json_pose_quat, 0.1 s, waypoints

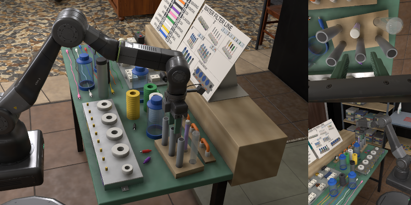R 658 -181 161, 0 1 -100, 8 -100 -1, 44. Base. Camera 330 -1165 957, 21 80 -56, 97 -23 2
{"arm": {"position": [0.658, -0.181, 0.161], "rotation": [0.005, -0.999, -0.041, 0.000], "gripper": 0.044}, "base": [0.000, 0.000, 0.000]}

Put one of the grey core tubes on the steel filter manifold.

{"arm": {"position": [0.656, -0.182, 0.134], "rotation": [0.005, -0.999, -0.041, -0.001]}}
